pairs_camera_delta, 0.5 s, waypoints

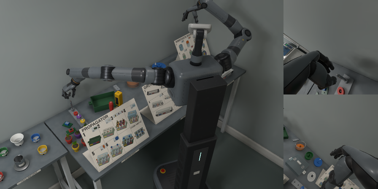R 360 -541 1894, 1 77 64, -74 -42 52, 96, tips 17 -13 122, 29 106 123, 6 107 125, -18 107 121. L -527 12 1888, 1 77 64, 98 -12 13, 20, tips 17 -28 123, 25 -66 125, 6 -65 124, -13 -40 67. Base. Camera 1366, -1 -77 -64

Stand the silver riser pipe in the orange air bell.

R: position x=+0 y=+0 z=+0 | L: position x=-2 y=+43 z=+36 grip=+9 thumb thumb_x=+0 thumb_y=+5 thumb_z=+0 index index_x=+0 index_y=-4 index_z=-1 middle middle_x=+0 middle_y=-5 middle_z=+0 ring ring_x=+0 ring_y=+0 ring_z=+0 | base forward=+0 left=+0 turn_left=+0.0
